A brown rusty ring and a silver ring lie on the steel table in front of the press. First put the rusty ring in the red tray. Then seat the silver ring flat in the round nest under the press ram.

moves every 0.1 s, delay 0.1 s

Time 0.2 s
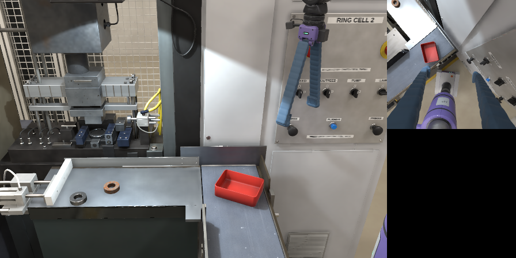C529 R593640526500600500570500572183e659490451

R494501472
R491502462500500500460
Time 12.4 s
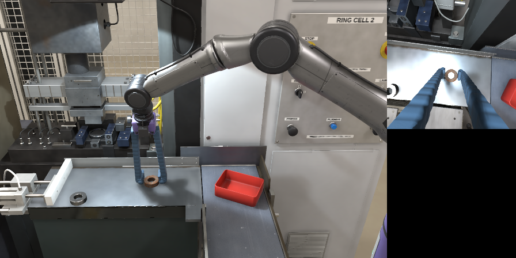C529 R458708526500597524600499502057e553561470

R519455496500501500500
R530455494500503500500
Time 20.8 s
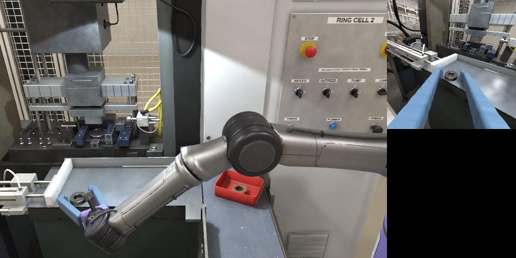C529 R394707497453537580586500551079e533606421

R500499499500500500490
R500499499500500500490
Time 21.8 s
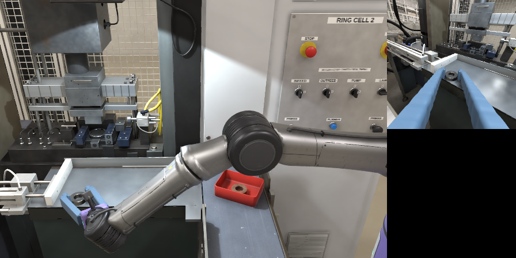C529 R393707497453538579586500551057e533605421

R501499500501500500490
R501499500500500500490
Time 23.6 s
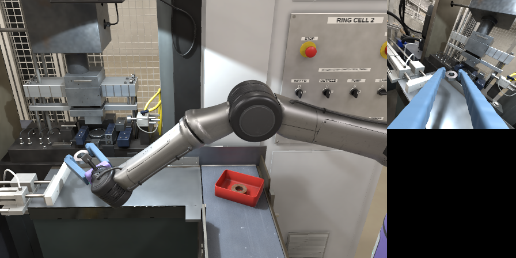C529 R392680526451527583577469555057e535591435

R500489544509496493500
R500490545509496493500
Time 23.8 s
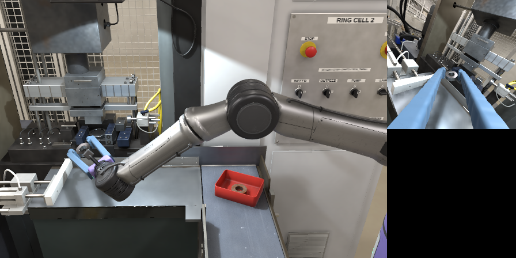C529 R392678539450523583573459555057e535593443

R500493541508497494500
R500497537507497495500
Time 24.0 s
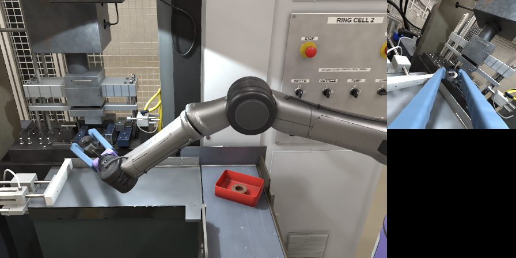C529 R392677548449521583569452554057e535594449

R500499533506498496500
R500501530505498497500
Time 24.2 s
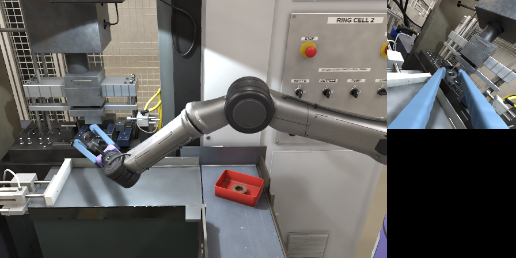C529 R391677554448519583567448553057e535595452

R500502523504498498500
R501501515503499499500
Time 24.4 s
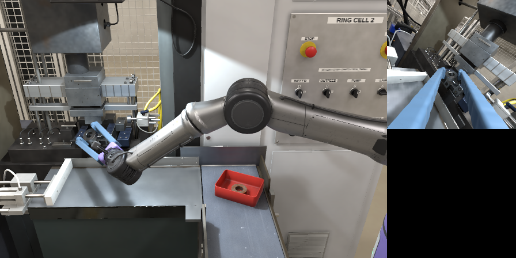C529 R391678560448518583565445553057e535597456

R502498507
hold
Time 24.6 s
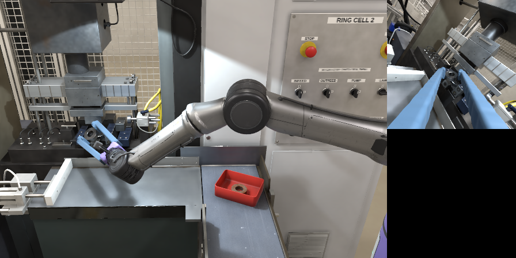C529 R391679563447517583564444552057e535599459

R501497499500500500500
hold
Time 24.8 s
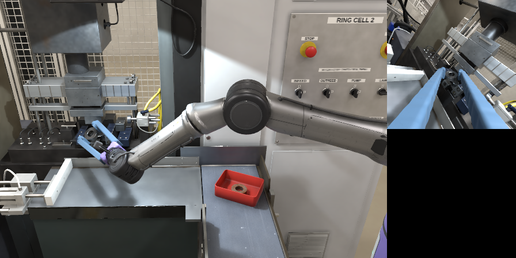C529 R391679563448517583564444552057e535599459

R501498500
R502501504500500498500
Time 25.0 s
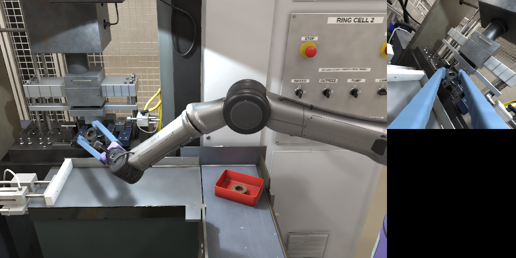C529 R391679563447517583564444552057e535599459

R502505508501500497500
R502506509
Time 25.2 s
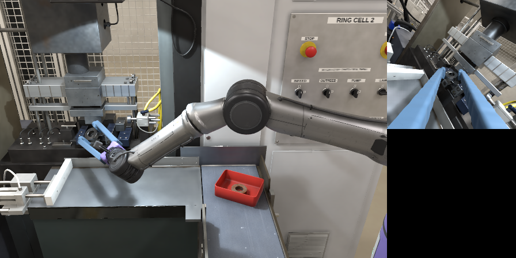C529 R391680565448518583563442552057e535600459

R501506507501499499500
R501504506
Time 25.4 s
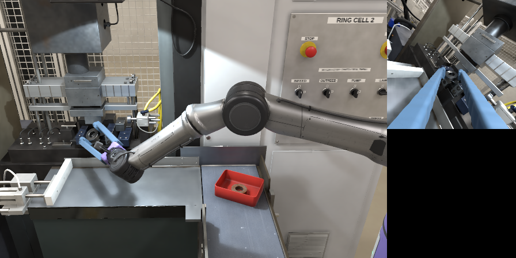C529 R391682567448518583562441552057e535601460

R501502505
R501500503
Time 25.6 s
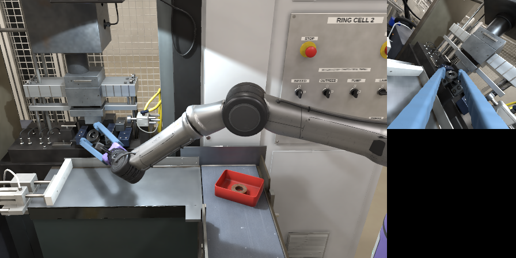C529 R392684568448518583562441552057e535602461

R502499501499501500515
R502498500499501499506
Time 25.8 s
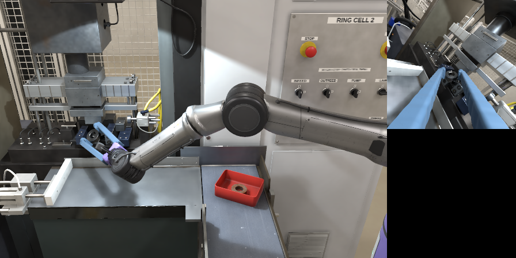C529 R392684569448518583562441552057e535603462

R502497500
hold
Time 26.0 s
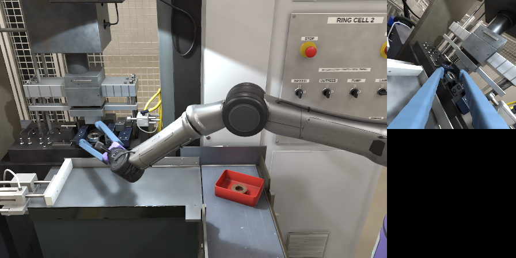C529 R392684569448519583562441552064e535603462

hold
hold
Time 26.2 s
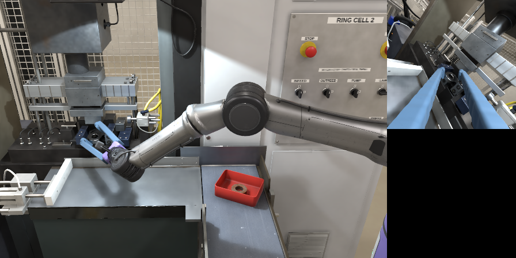C529 R392683569448519583562441552063e535602462

hold
hold
R501493493
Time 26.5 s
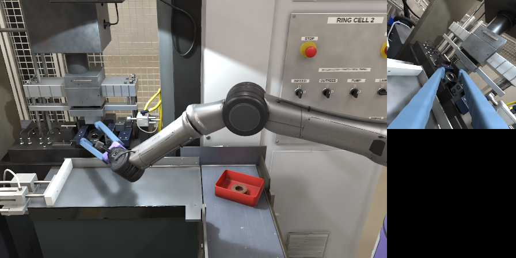C529 R392683569448519583562441552063e535602462

R501489486500500501486
R501490485495501503500
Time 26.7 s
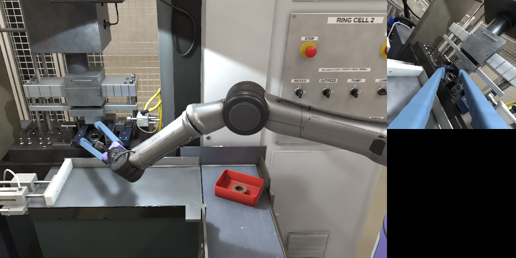C529 R392681566448519583562441552062e535600460

R500497488488503505473
R500500490485504505500
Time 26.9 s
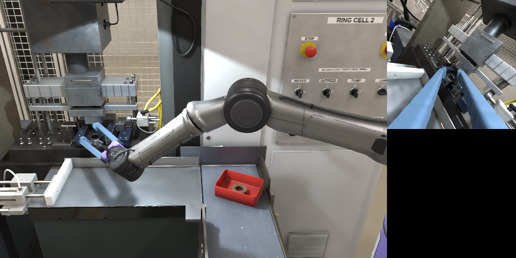C529 R392681564448522583564446554044e536599460

R499500489484504505485
R500501490484504506500
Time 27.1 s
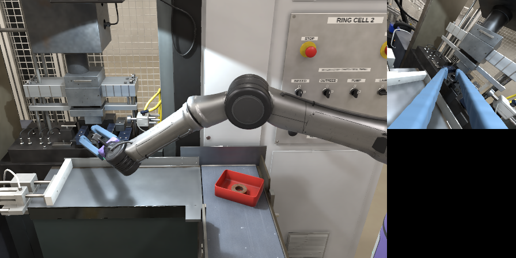C529 R392682561450531581569458558020e537594458

R499502491484504506487
R499502491484504506500
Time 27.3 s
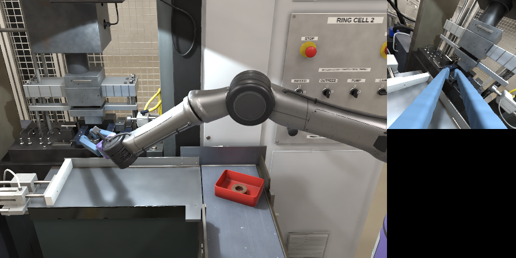C529 R391682560451538579573468560005e537592458

R500502492484504506495
R500503496484503506500
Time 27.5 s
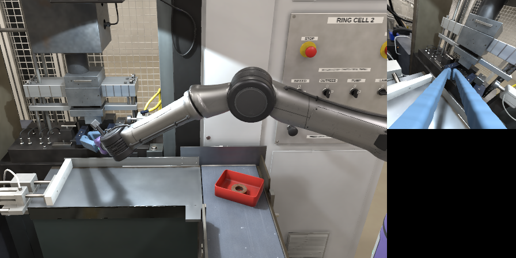C529 R391683558452543577576476561000e538591459

R500505499485503506500
R501505502488502504500
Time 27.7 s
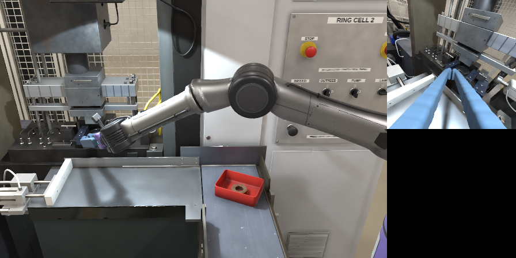C529 R391685558452550572579489561000e539587461

R500504503491501503500
R501501502495501502500
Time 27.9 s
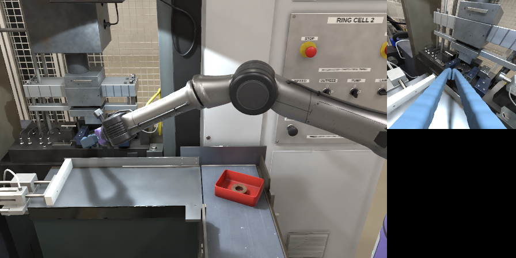C529 R391686559451554569580495560000e540587463

R501499500
hold
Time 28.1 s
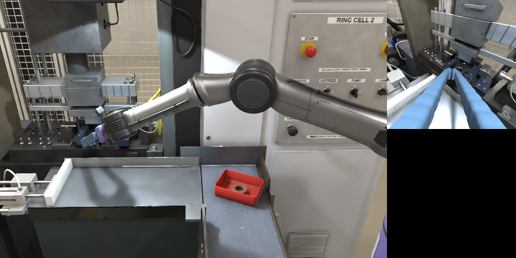C529 R391686559451554568580497560000e540587464

hold
hold
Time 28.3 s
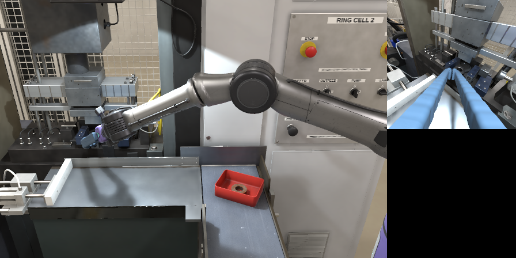C529 R391686559451554568580496560000e540587464

hold
R501497504
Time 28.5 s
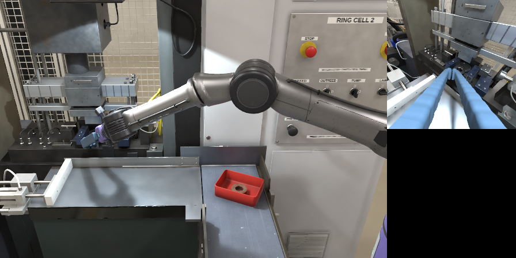C529 R391686559451554568580496560000e540587464

R500497508
R500498510
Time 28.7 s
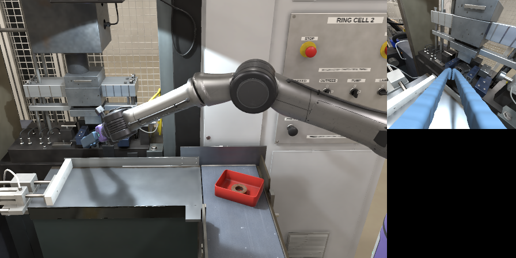C529 R390686561451554568580496560000e540587465

R500497511
R500496512
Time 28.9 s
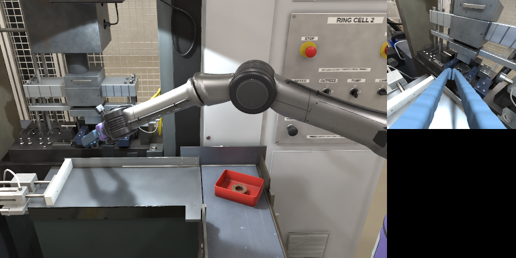C529 R390686563451555568580496560000e540588466

R500496512
R500496511
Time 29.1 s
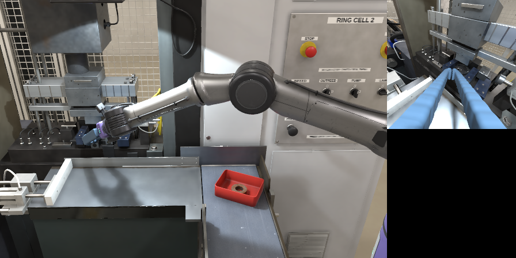C529 R390686566451555568580496560000e540589468

R500496509
R500497506
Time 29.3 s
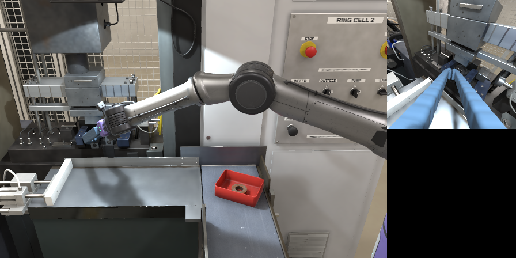C529 R390685567451555568580496560000e540589468

R501498502
hold
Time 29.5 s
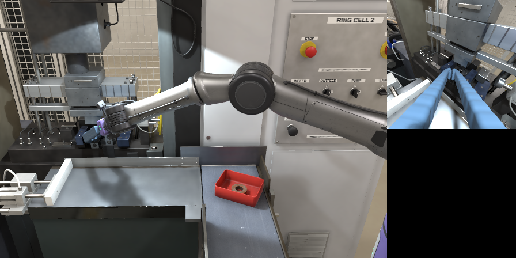C529 R390685568451555568580496560000e540590469

hold
R503498500502502498500
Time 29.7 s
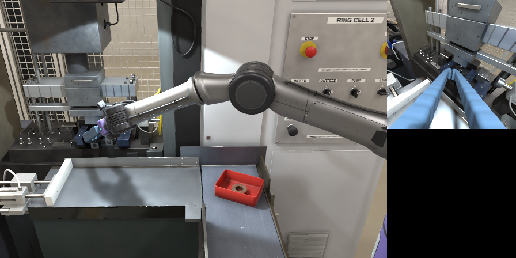C529 R390685568451554568580496560000e540590469

R506498500503503496500
R504499502502502497500
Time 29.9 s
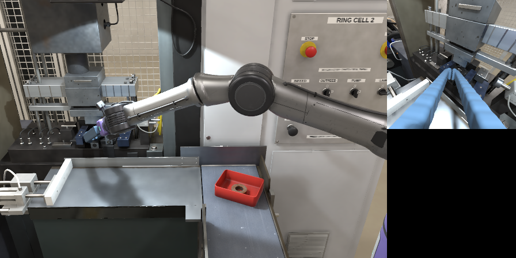C529 R391686569454555570581493558000e539592468

R501497506501501499500
R499497509
